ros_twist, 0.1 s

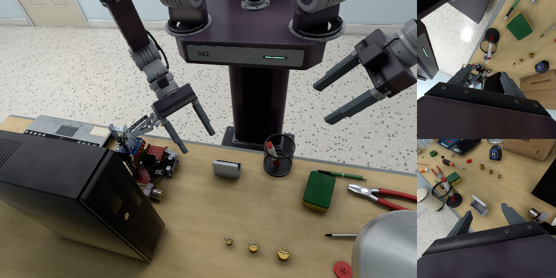R 388 -80 122, 43 56 -71, 80 -61 0, 80. L 349 219 269, 12 -65 -75, 95 30 -11, 80. Camera 800 149 687, -57 -27 -77, -27 95 -13

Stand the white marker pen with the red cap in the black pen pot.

finished: true
